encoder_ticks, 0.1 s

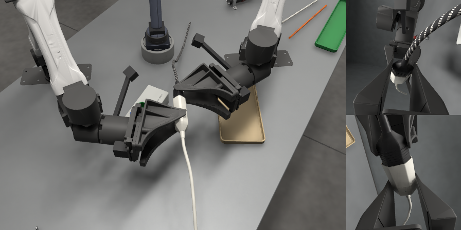R joints 24 20 131 -61 37 94, 381 21 170, 23 97 0, 8 -1 100, 39. L joints 26 -6 158 -61 55 91, 316 27 174, 49 -87 -2, -4 0 -100, 34. Camera 763 -32 683, -60 6 -79, 10 99 0
2323,2277,3537,1357,2473,3120,39,2344,1985,3845,1358,2677,3086,34

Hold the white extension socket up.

2323,2277,3537,1349,2473,3125,29,2344,1980,3845,1360,2678,3086,24
